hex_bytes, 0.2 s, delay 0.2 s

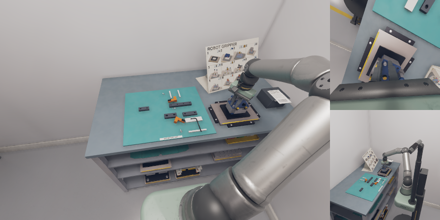R 380 554 529, 0 100 0, -64 0 77, 15. Base. Head -9 49. Camera 660, 0 75 66, 100 0 0

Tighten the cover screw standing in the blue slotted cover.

800802807804801716DD5800800800800800
